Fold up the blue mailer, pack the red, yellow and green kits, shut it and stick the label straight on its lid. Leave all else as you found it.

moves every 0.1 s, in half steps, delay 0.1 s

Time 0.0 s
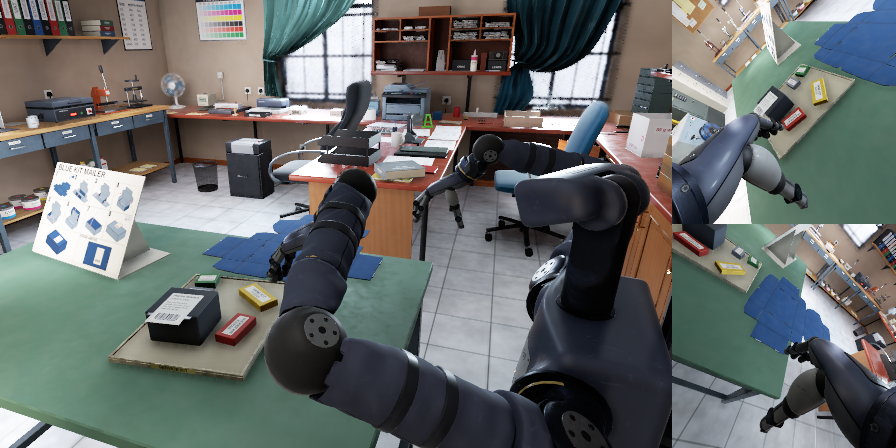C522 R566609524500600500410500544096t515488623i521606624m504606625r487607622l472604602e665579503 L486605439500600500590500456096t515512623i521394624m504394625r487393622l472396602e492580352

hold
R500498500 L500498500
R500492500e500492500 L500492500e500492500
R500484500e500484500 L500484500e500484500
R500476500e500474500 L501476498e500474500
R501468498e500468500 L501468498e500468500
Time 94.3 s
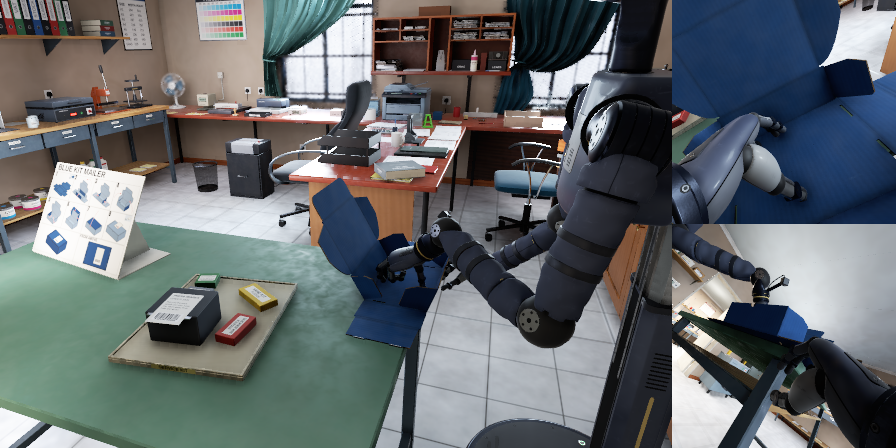C522 R579668553421538452468407480032t515523625i523570625m506570625r490540566l478539559e663618547 L543648514507597525593503464090t516506625i523401625m508400624r490459565l478461559e592616419

R500446520502492495500
R497442521504488491500
R492438518508488488500
R487438509508486486500
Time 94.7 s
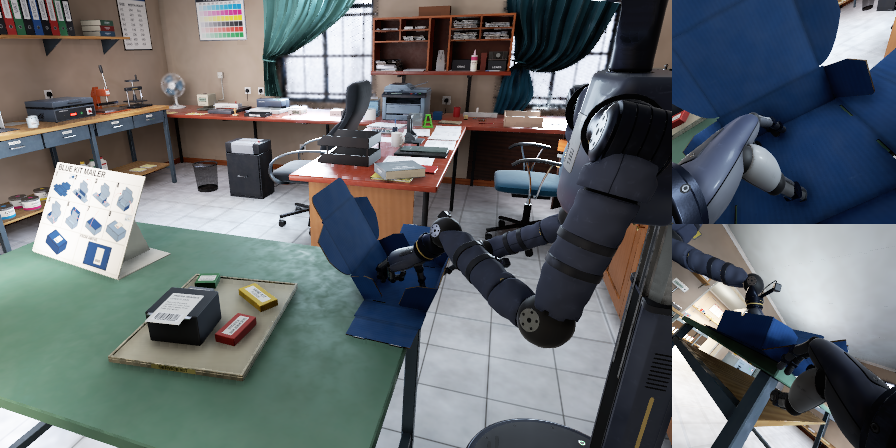C522 R579656557427544448464410474031t515523625i523570625m506569625r490540566l478539559e673616551 L543648514507597525593503464090t516505625i523401625m508400624r490459565l478461559e592616419

R481440498508486488500m500502501
R479442488506486492500
R476444480507484494500e507490529
R472448474504480495500
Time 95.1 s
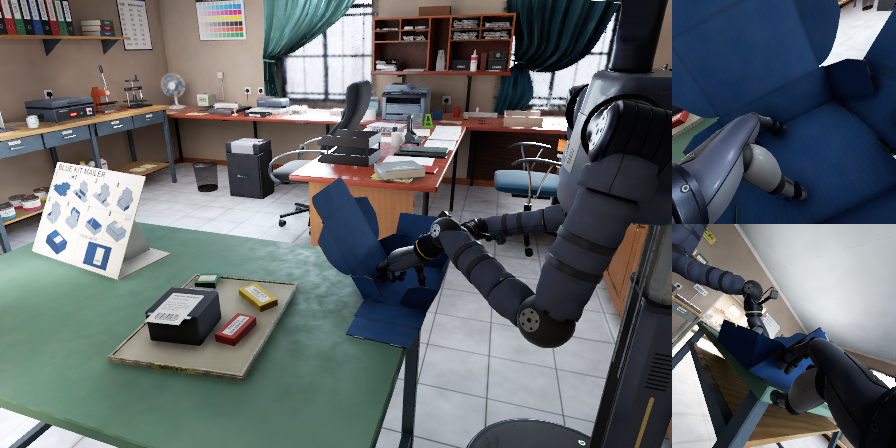C522 R576644554436552443461415465031t515523625i523569625m506570626r490540566l478539559e676613556 L543648514507597525593503464090t516505625i523401625m508400624r490459565l478461559e592616419

R468452470504472495500i501502500
R464458468503466497500m500501500
R463468470504464495500i501504501m500500499
R464476473507464494500i501505501
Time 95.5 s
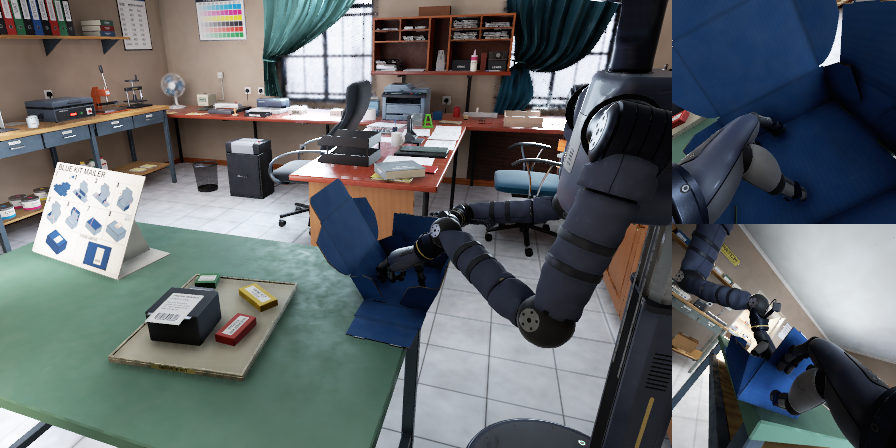C522 R570635547453556432468417454031t515523625i524567624m506571625r490540566l478539559e667612565 L543648514507597525593503464090t516505625i523401625m508400624r490459565l478461559e592616419

R471486481506474496500m500499500
R483494488503486497500i501507502
R495500498i500508502
R499502506500502500500i500509502
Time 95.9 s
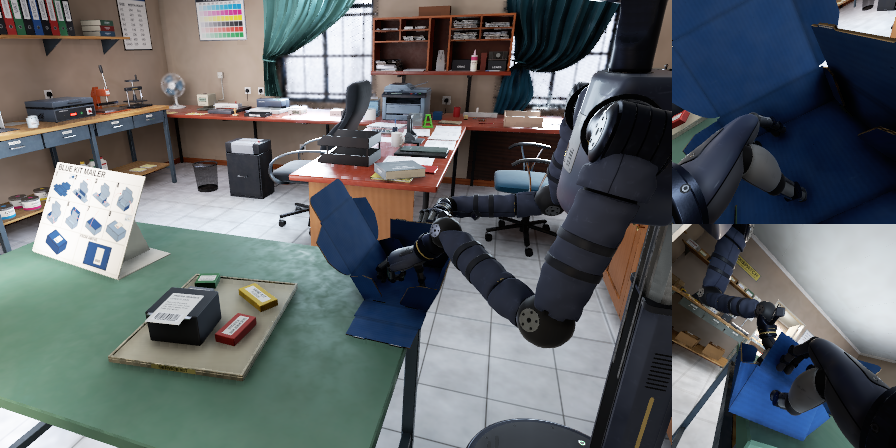C522 R567633545463559428473419447031t515523625i524568625m506570625r490540566l478539559e660611569 L543648514507597525593503464090t516506625i523401625m508400624r490459565l478461559e592616419

R512506527499510502500
R525512551497516501500
R536514571497520501500
R539514579497522503500e544488509
